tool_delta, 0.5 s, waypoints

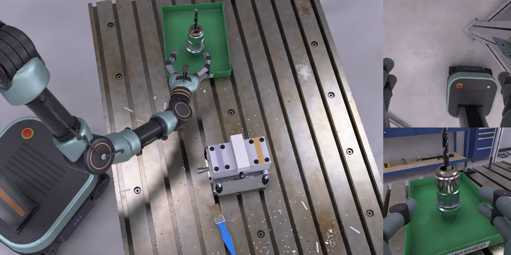R 2 1503 896, 16 23 96, 99 0 -17, 78, tips 0 -48 146, 12 47 147, -12 48 147. L -510 1488 1266, 0 100 0, 83 0 -56, 126, tips 0 75 145, 12 -74 147, -12 -74 147. Camera 1630, 0 92 40, 100 0 0

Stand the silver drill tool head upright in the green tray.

done
